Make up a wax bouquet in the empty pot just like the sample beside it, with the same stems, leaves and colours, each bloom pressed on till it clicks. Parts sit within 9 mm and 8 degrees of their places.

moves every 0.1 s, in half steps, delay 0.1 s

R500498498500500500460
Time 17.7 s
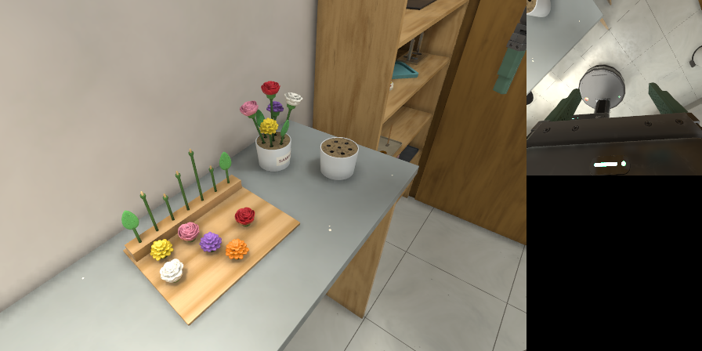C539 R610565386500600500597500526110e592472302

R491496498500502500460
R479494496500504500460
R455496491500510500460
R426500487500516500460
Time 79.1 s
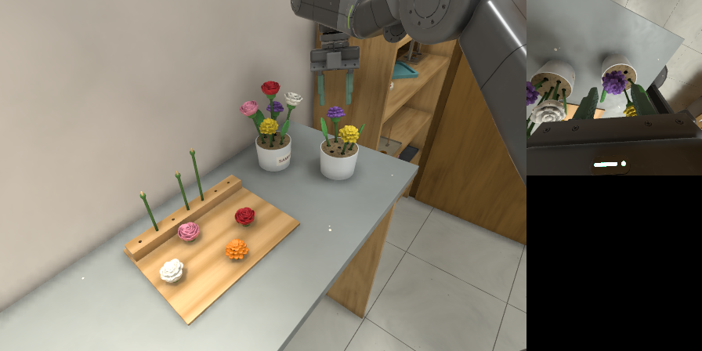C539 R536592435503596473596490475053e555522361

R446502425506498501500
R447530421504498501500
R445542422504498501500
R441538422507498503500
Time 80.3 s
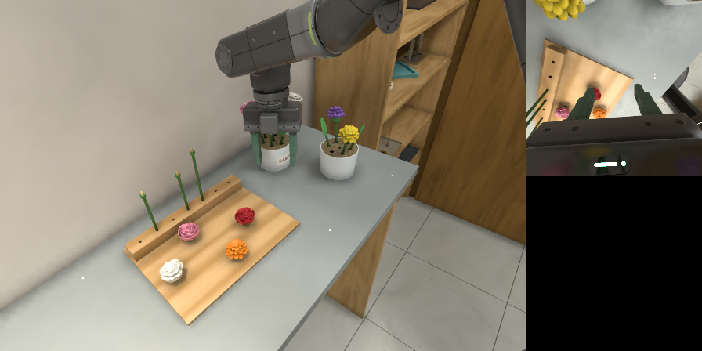C539 R495605388502599486598495481064e538500329

R428518429507498503500
R426516430507498503500
R426516430504496501500
R427516432504496501500
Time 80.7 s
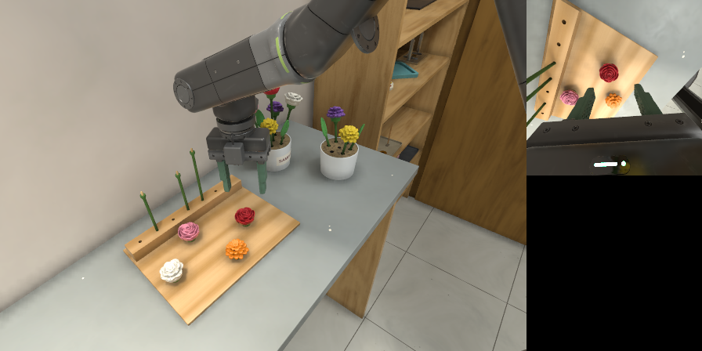C539 R479609373501600491598497482064e530500320

R427518432507498503500
R428518429507498503500
R428520429506496501500
R429524433504496501500
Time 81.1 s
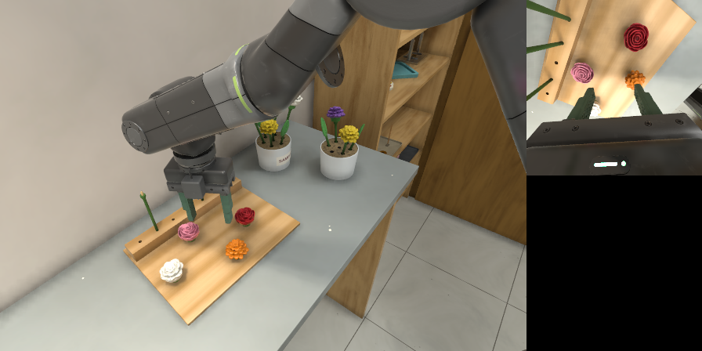C539 R462614358501600495599498484064e521503311

R434526438505498503500
R446526446505498503500
R464520463
R481518479
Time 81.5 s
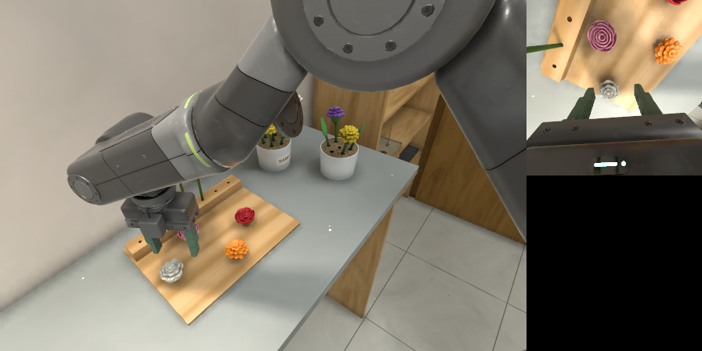C539 R447619344500600499599500486064e513508304

R494510493
R500502498502500500500
hold
hold
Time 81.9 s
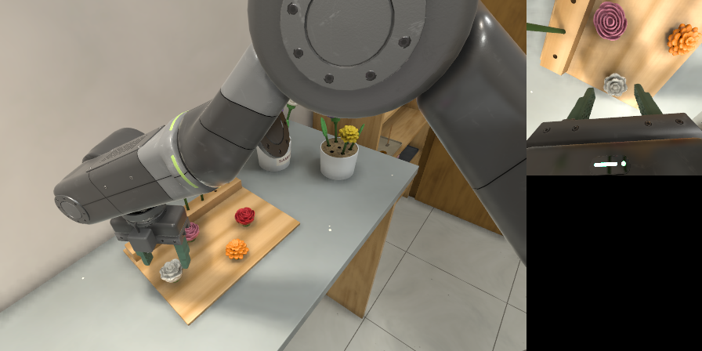C539 R445622342500600500599500486064e510510303

hold
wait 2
R504498501
hold
hold
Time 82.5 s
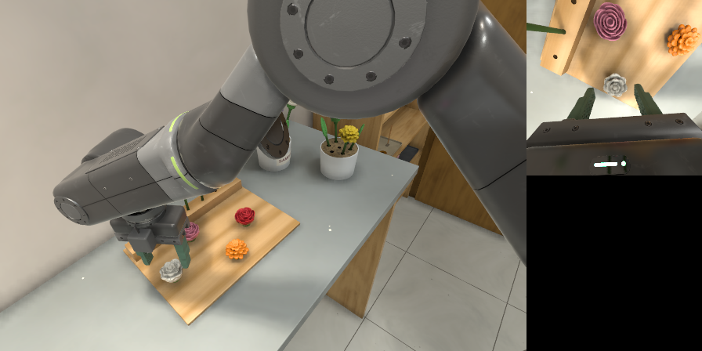C539 R445622342500600500599500487064e510510303

hold
R504506497500500500493
R504518497
R504534497
R504540499
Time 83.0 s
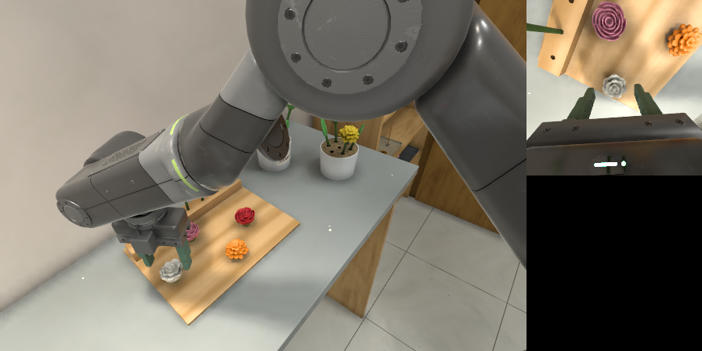C539 R445624342500600500599500487064e510511303

R504534499
R502522500
R502510500
hold
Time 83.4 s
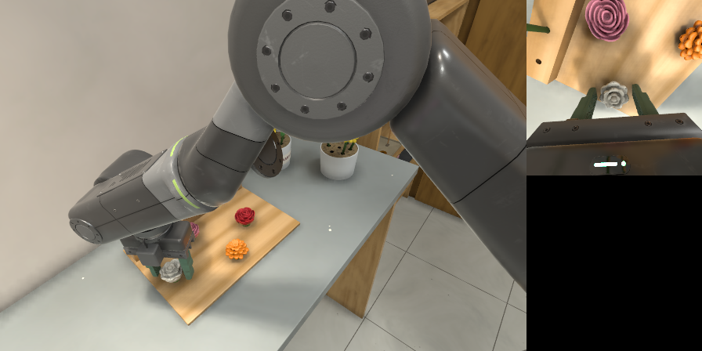C539 R445632342500600500599500487057e507515304

hold
R502496498498500502480
hold
R502498500500500500500
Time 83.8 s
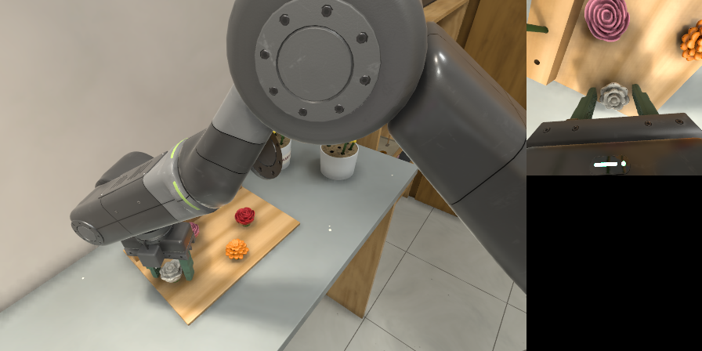C539 R445632342500600500599500487057e507515304

hold
hold
hold
R504498497500500500494
hold
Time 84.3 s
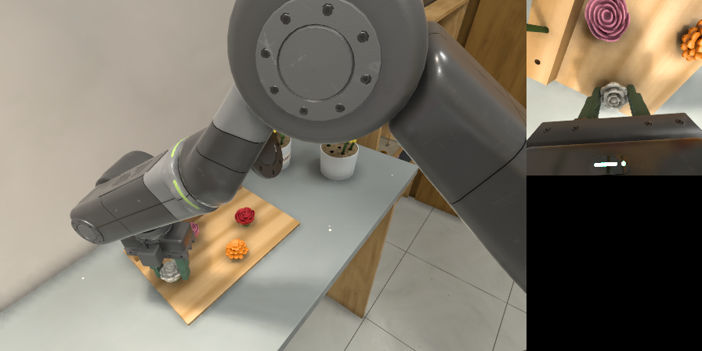C539 R445632342500600500599500487041e507515304

R502498500
hold
hold
R502486500
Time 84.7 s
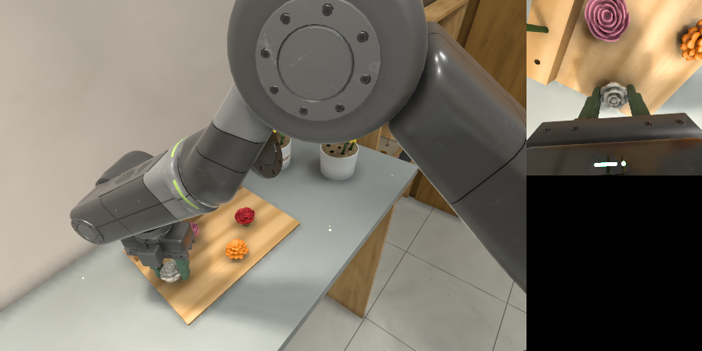C539 R445632342500600500599500487041e507515304

R502472500
R499446504
R497426513
R489414527
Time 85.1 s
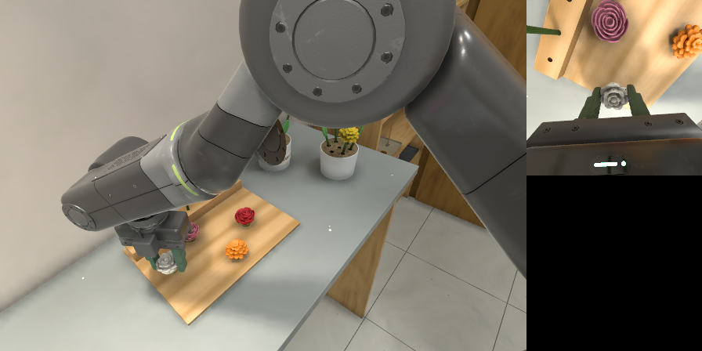C539 R445622343500600500599500487041e510511303

R481408539
R477412548
R475416554
R471420559
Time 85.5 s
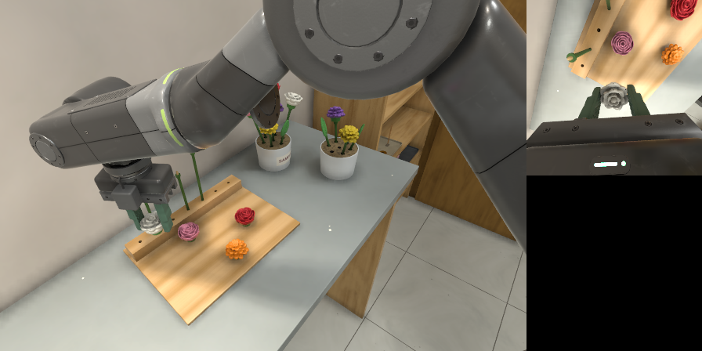C539 R439603354500600500599500487041e512510307

R471422559
R475428554
R479436547
R487452533
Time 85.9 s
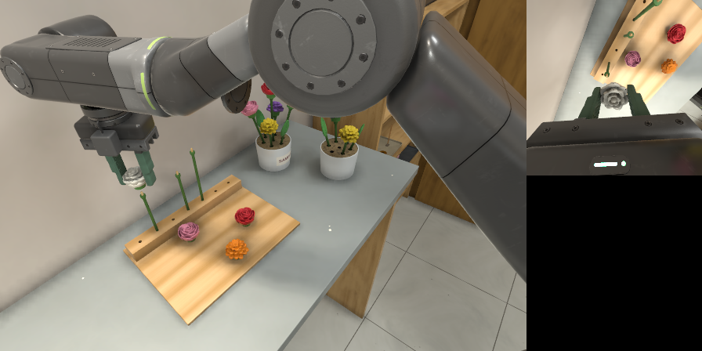C539 R434589364500600500599500487041e510515312

R492470520
R497486507
hold
hold
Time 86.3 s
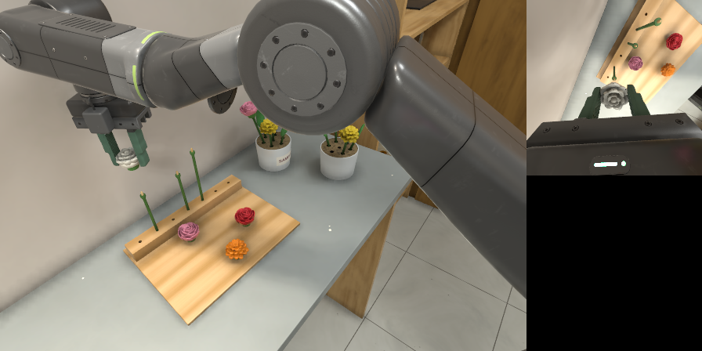C539 R432584369500600500599500487041e508521315

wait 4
R503510493
R502524491
R502544491
R501556494
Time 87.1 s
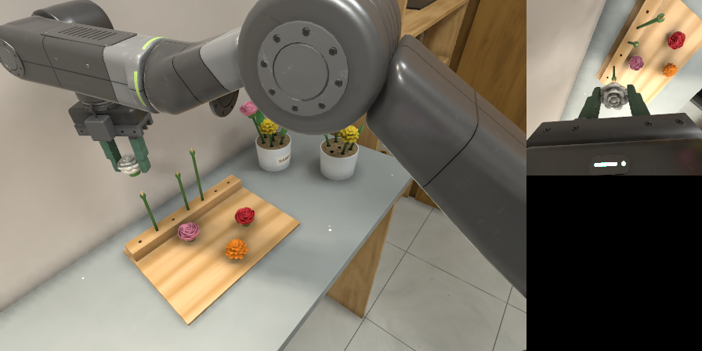C539 R432589367500600500599500487041e507521314

R501550496
R502534498
R504520497
R504512499
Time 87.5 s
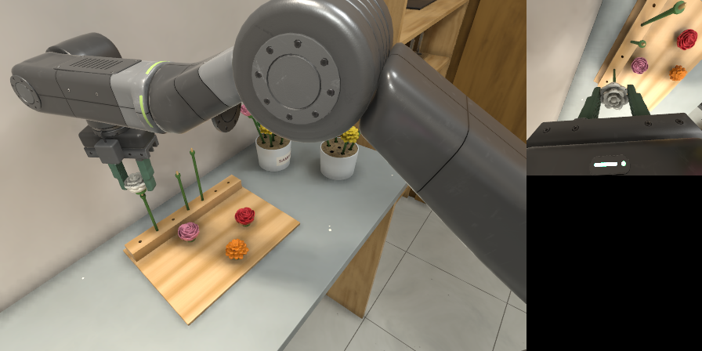C539 R431598367500600500599500487041e507522315

R502504500
hold
hold
hold
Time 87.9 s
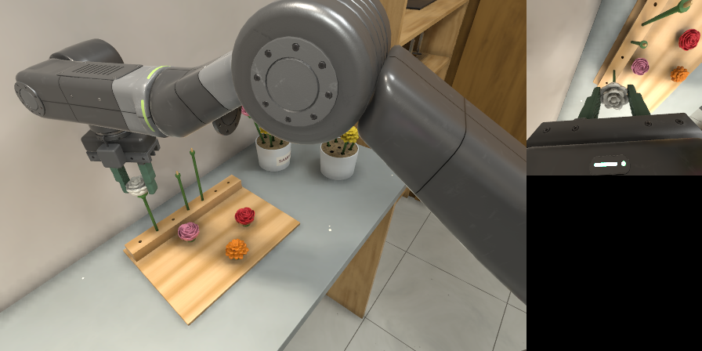C539 R431599367500600500599500487041e506523315

hold
R504502497
R504504497
R502508498
R502512500
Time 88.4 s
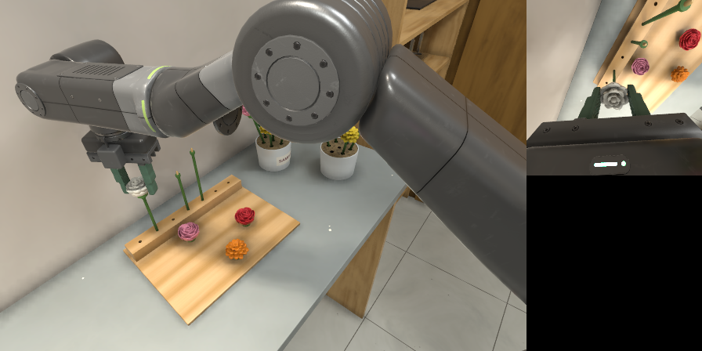C539 R431599367500600500599500487041e506523315

R504516499500500500500
R504520499
R504522497
R502520498
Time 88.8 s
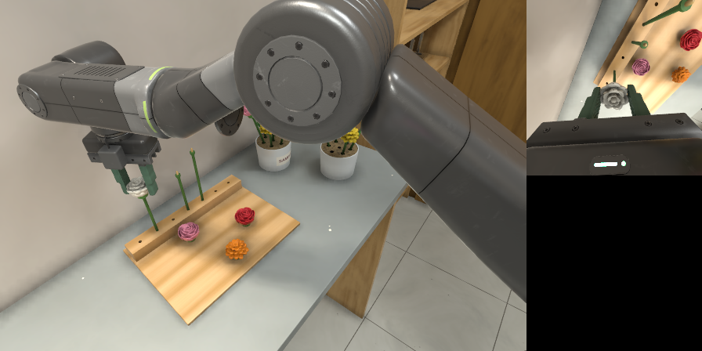C539 R432600367499600500599501487041e506523315

hold
hold
R504506499
R504490499
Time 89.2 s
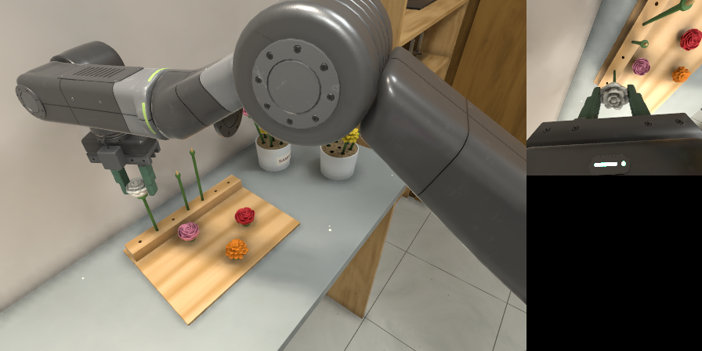C539 R431600367500600500599500487041e506523315

R504456499
R508422500
R537422509498498502500
R566444521498496502500
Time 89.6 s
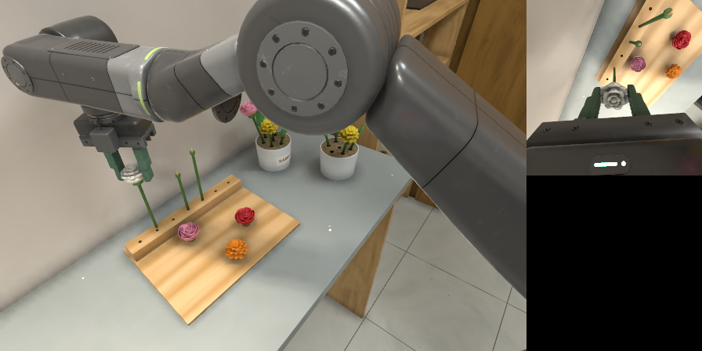C539 R432589367500600500599500487041e508520314

R588466533497496505500
R597484535497494505500
R601494536497494505500
R601496536497494505500
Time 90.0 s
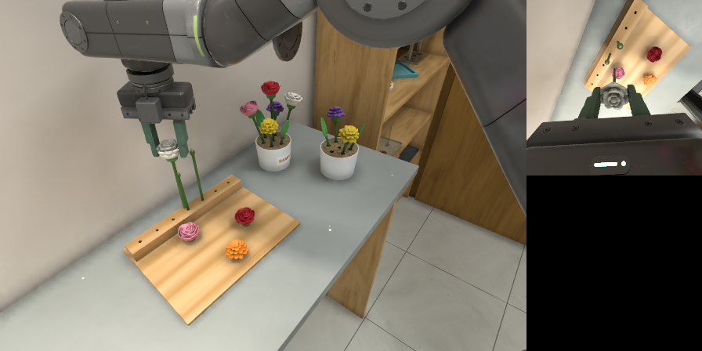C539 R451583375496600498600504491041e520506316

R602496538497494505500
R602496540497494505500
R601494542497494505500
R597494545497496505500
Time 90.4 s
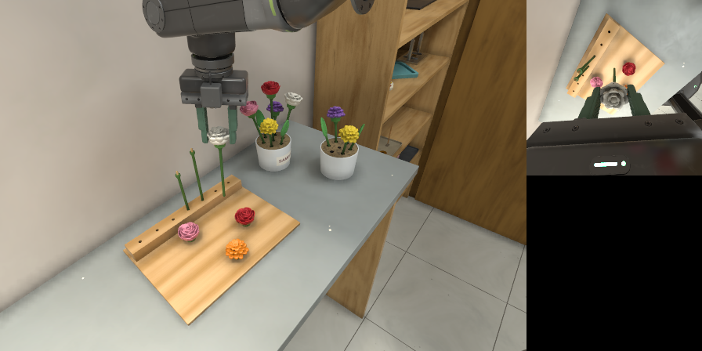C539 R473583384492600495600508495041e534496319

R597494545496496503500
R596492548497494505500
R594492550497494505500
R595492552497494505500
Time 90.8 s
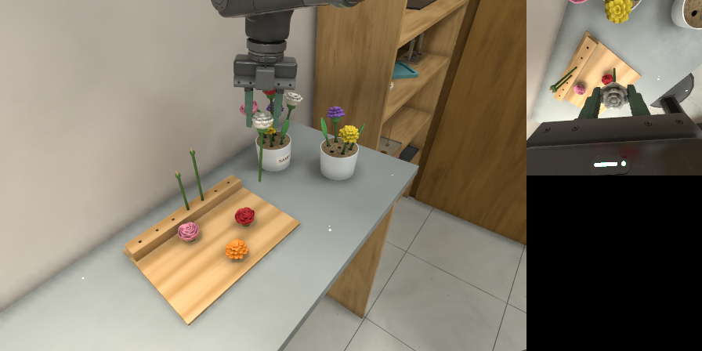C539 R496582396488599491599512499041e548492325

R593492552497494505500
R593490554497494505500
R593490554499494504500
R591490555499494504500
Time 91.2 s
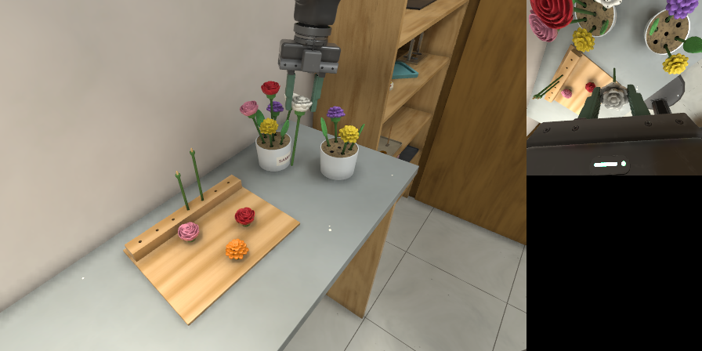C539 R516580408485598488599516504041e557492332

R589490557497494507500
R589492557497496507500
R591494557497496505500
R589496555497494505500
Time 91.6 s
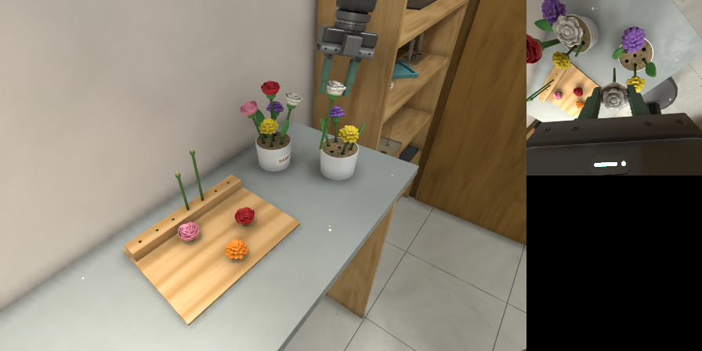C539 R533579420481597486598520507041e563494339

R582500552499494504500
R573506546499496504500
R549510529
R526514515500498502500
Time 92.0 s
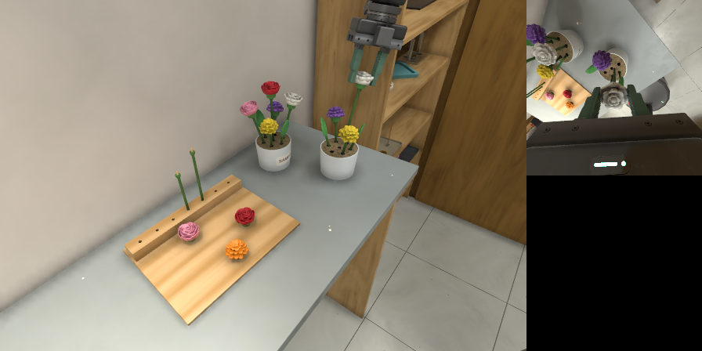C539 R550580431478596483597524510041e571501349

R509508504
hold
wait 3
R498498498
hold
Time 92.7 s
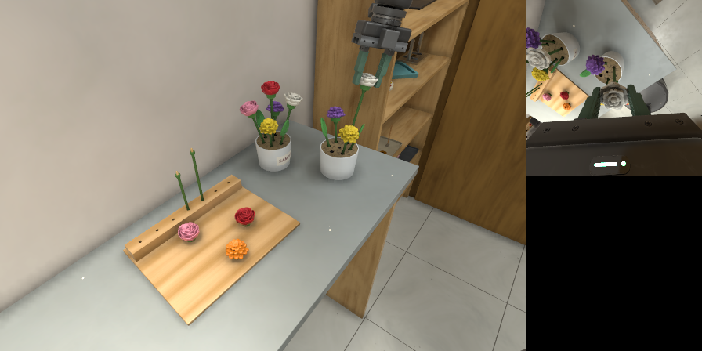C539 R552581432478596484596524511041e572502351

R497498496
hold
hold
hold
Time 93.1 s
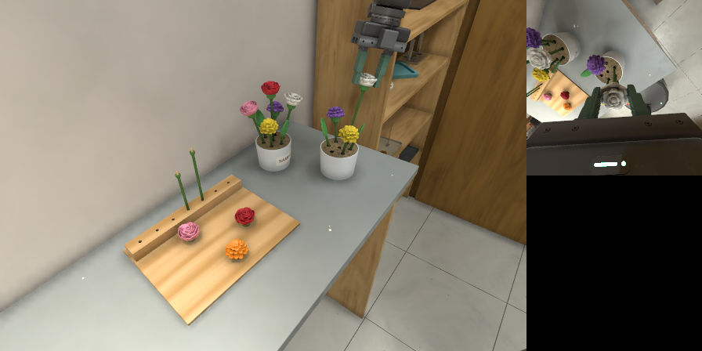C539 R552581432478596484596524511041e572502351

R500504498
R497512496
R495524495
R492532491
